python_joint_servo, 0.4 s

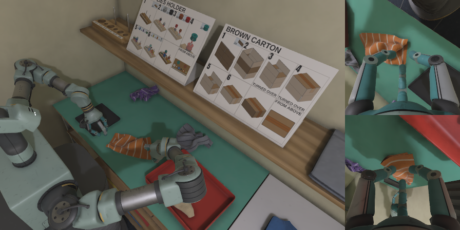R joints 109 37 -130 109 -74 30 47, 493 -78 85, 11 56 -82, -99 7 -9, 33, tips 0 -25 147, 21 12 147, -21 12 147. L joints 108 64 -121 133 -105 56 -160, 376 197 89, 11 -43 -90, -84 44 -31, 33, tips 0 24 147, 21 -12 147, -21 -12 147. Torso joints 295. Base. Camera 47 -579 1043, 53 46 -71, 70 -71 6
right.servo_j([1.904, 0.640, -2.266, 1.909, -1.298, 0.524, 0.826])
right.gripper.move(0.033)
right.move_thumb(0.000, -0.025, 0.147)
right.move_index(0.021, 0.012, 0.147)
right.move_middle(-0.021, 0.012, 0.147)
left.servo_j([1.886, 1.116, -2.115, 2.328, -1.827, 0.973, -2.798])
left.gripper.move(0.033)
left.move_thumb(0.000, 0.024, 0.147)
left.move_index(0.021, -0.012, 0.147)
left.move_middle(-0.021, -0.012, 0.147)
torso.move(0.295)
base.move(0.000, 0.000, 0.000)

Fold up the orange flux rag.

right.servo_j([1.927, 0.668, -2.245, 1.910, -1.272, 0.576, 0.777])
right.gripper.move(0.035)
right.move_thumb(0.000, -0.024, 0.146)
right.move_index(0.022, 0.013, 0.147)
right.move_middle(-0.022, 0.013, 0.147)
left.servo_j([1.916, 1.155, -2.069, 2.262, -1.696, 1.042, -2.682])
left.gripper.move(0.035)
left.move_thumb(0.000, 0.025, 0.147)
left.move_index(0.022, -0.013, 0.147)
left.move_middle(-0.022, -0.012, 0.147)
